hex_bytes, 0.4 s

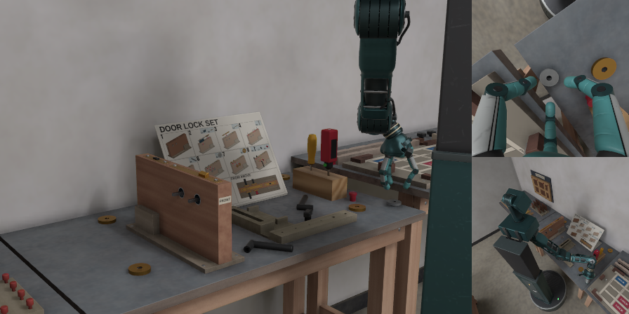R 499 518 1813, 0 100 0, -93 0 37, 53, tips 0 -35 153, 30 17 152, -30 17 152. Base. Camera 592, 0 23 97, 100 0 0

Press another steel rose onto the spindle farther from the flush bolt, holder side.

7F97F89BD800800800A5E8008138007F27FB80080F7FB800800800800
